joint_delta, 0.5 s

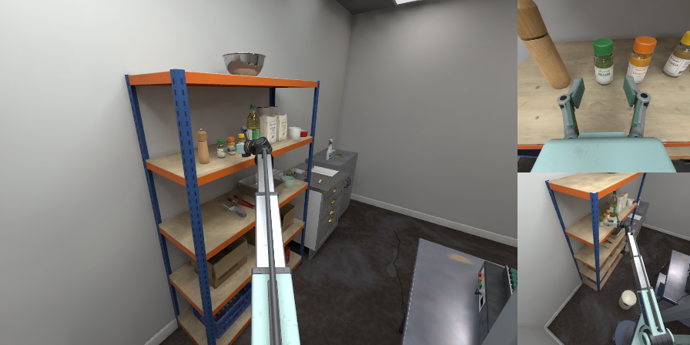R joints 50 109 239 214 62 -58 121, 833 -657 1438, 98 0 -20, 0 -100 0, 66. Torso joints 698. Base. Camera 14 98 1727, 59 -72 -36, -77 -64 0

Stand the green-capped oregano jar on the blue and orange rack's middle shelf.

R461480523524488543500500 B500500500
